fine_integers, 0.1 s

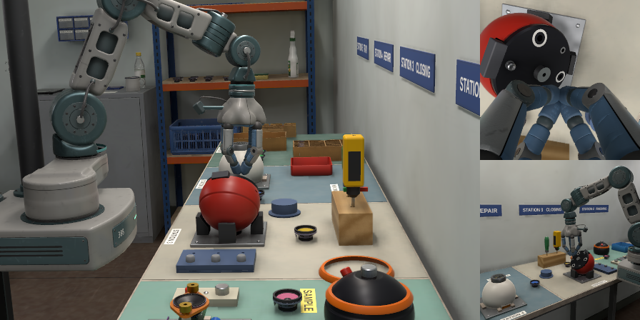R 382 282 146, -5 -8 -100, 57 82 -9, 4, tips 0 -12 158, 9 0 159, 0 11 160, -10 0 158. Base. Camera 508 -1192 467, -8 98 -20, 100 8 -4
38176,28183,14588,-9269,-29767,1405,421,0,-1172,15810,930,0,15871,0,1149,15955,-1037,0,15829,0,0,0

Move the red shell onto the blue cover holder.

37921,28260,14817,-7176,-30107,2541,0,0,-771,15562,231,0,15504,0,240,15470,-337,0,15473,11,0,4
